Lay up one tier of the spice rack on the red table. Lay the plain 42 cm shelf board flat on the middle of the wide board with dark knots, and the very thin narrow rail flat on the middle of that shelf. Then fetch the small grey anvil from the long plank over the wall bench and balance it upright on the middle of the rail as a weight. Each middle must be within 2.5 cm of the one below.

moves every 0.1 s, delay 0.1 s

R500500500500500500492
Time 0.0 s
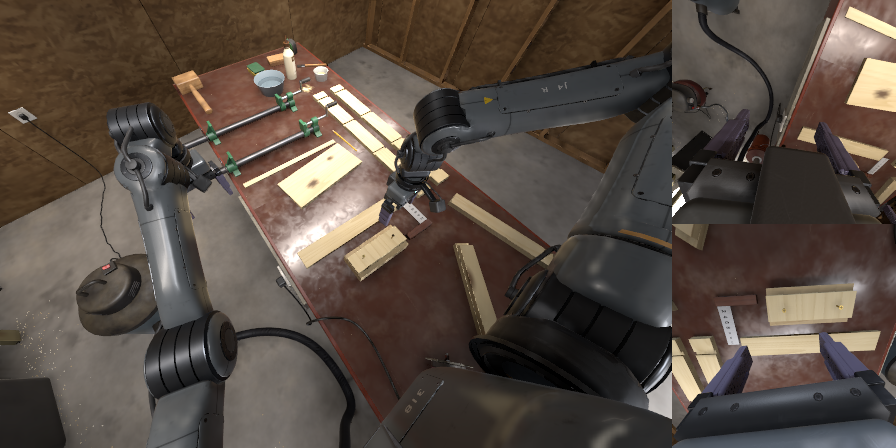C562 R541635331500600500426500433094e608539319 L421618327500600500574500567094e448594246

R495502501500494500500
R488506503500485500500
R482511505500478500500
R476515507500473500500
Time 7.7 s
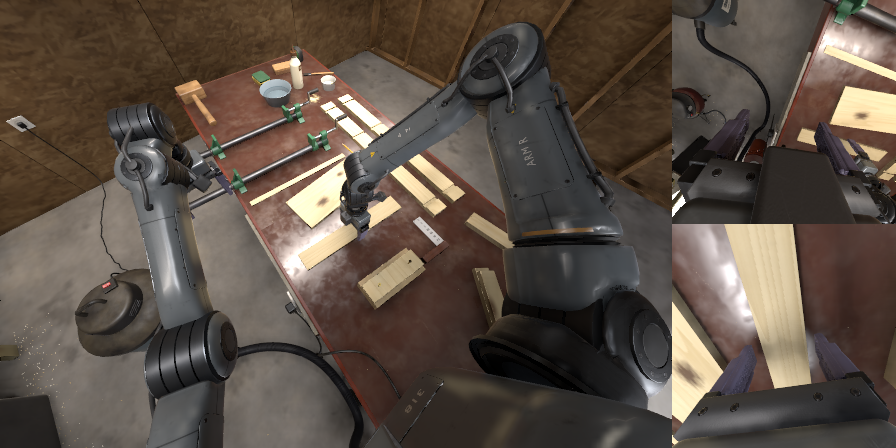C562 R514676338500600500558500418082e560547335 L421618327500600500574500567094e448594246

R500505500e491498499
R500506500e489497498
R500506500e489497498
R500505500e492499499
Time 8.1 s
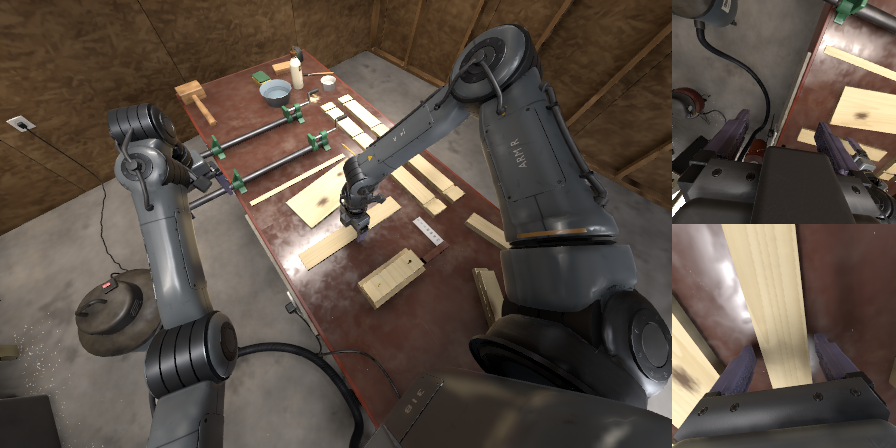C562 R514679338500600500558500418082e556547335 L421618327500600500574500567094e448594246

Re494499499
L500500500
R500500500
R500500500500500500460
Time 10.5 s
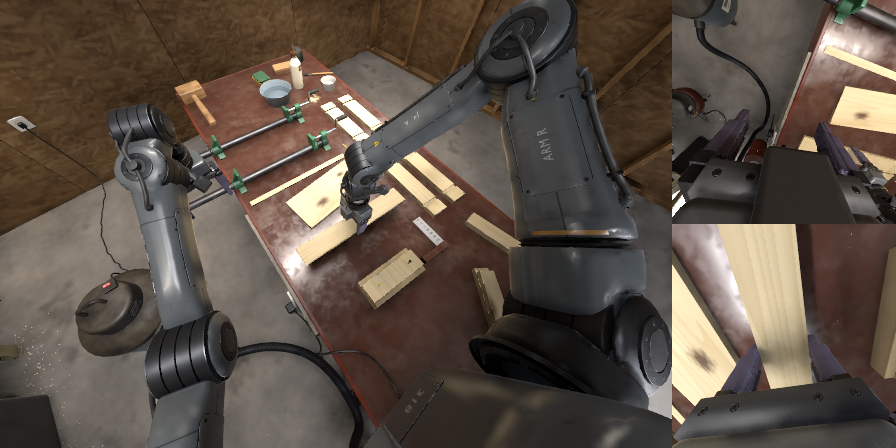C562 R514667338500600500558500418063e561540333 L421618327500600500574500567094e448594246

B517495500
B531490500
B543486500
B551484499
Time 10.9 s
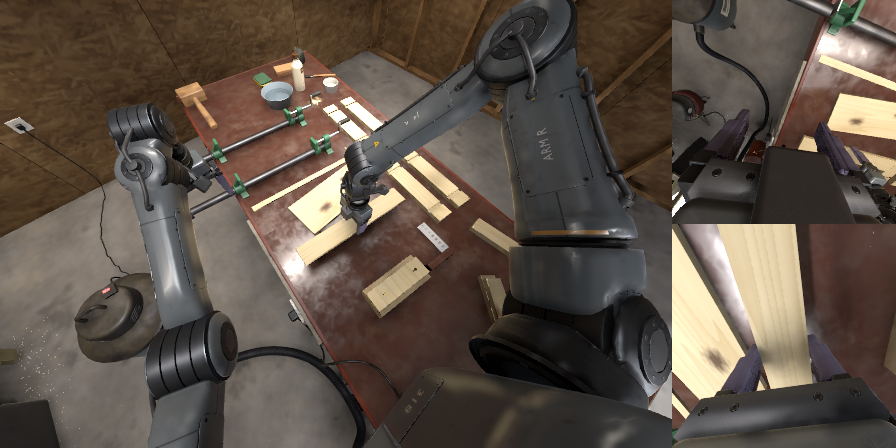C562 R514668338500600500558500418063e562540331 L421618327500600500574500567094e449594244

B555483499
B554484500
B550485500
B541487500
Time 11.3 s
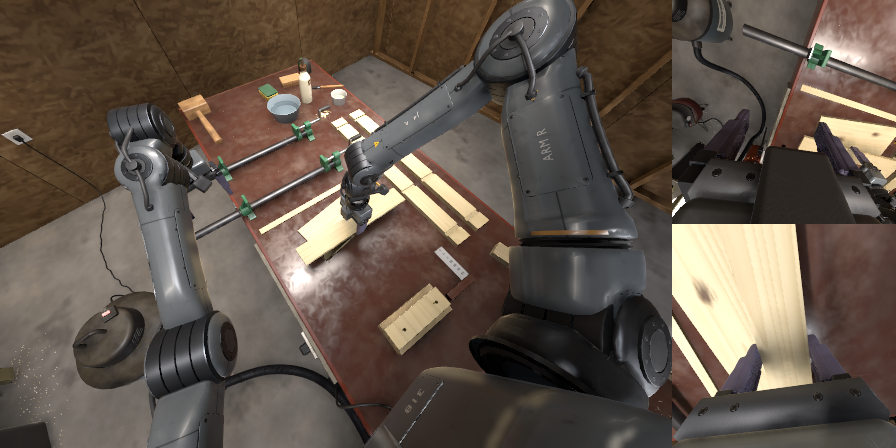C562 R514667339500600500558500418063e563540330 L420618327500600500574500567094e449594244

B530490500
B516495500
hold
hold
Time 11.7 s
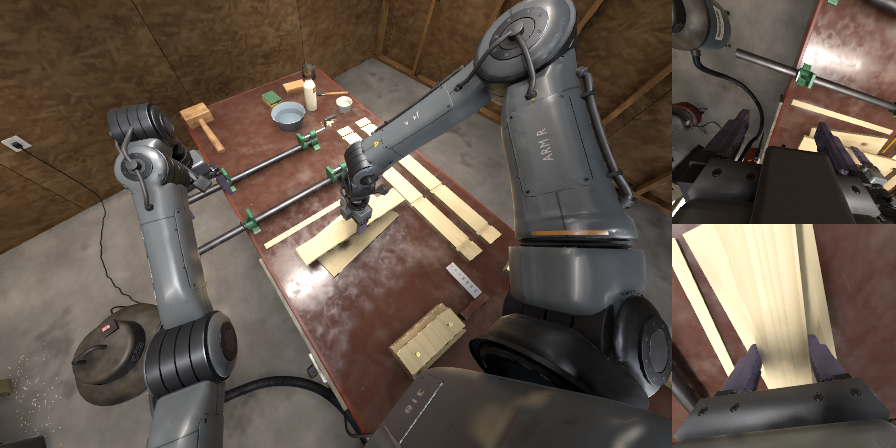C562 R514667339500600500558500418063e562540333 L420618327500600500574500567094e448594246

hold
hold
hold
hold
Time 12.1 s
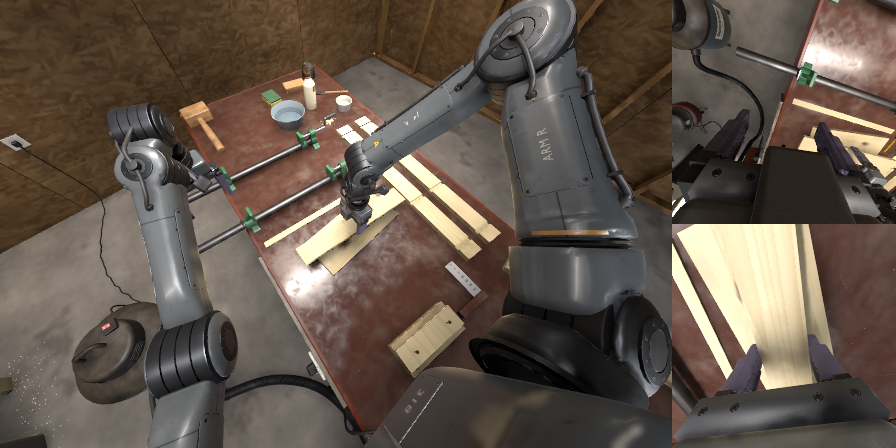C562 R514667338500600500558500418063e561540333 L421618327500600500574500567094e448594246

R499504501500496500500
R499509502500492500500
R499512501500490500500
R499513501500491500500e496510503
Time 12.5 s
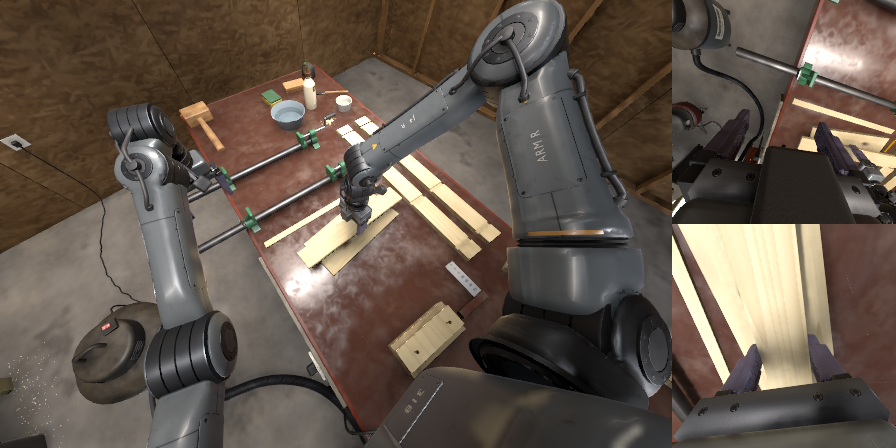C562 R513670339500600500564500423063e560541333 L421618327500600500574500567094e448594246

R499512501500495500500e500513504
R500510501e503513504
R500507501e503510503
R500505500e500505501
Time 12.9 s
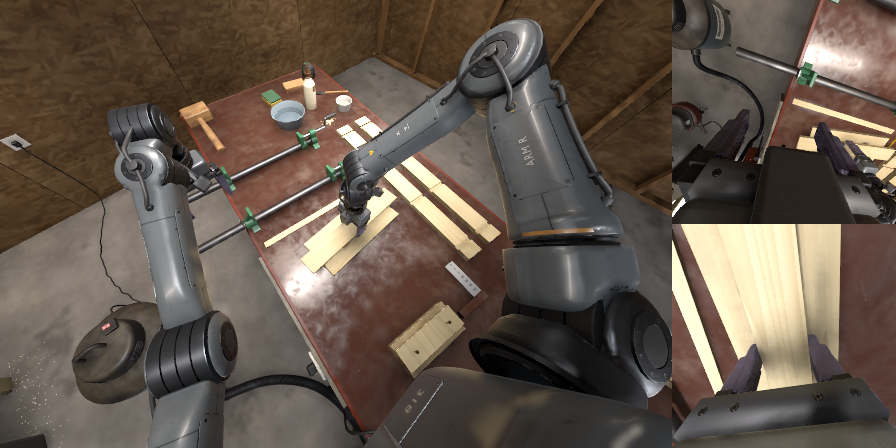C562 R513676339500600500569500428063e559546335 L421618327500600500574500567094e448594246

R500503500
hold
hold
hold
R500501500500500500518
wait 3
